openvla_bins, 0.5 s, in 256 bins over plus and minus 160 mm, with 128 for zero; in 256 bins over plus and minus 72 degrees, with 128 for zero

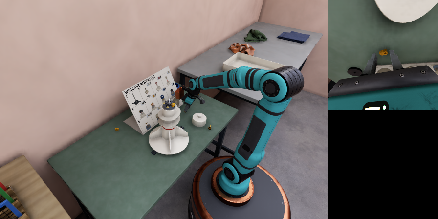R 161 -8 1407, -19 68 71, -49 55 -67, 36. Base. Camera 921, 0 -77 -64

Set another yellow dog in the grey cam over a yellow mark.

128 135 133 128 128 128 77 128 128 128
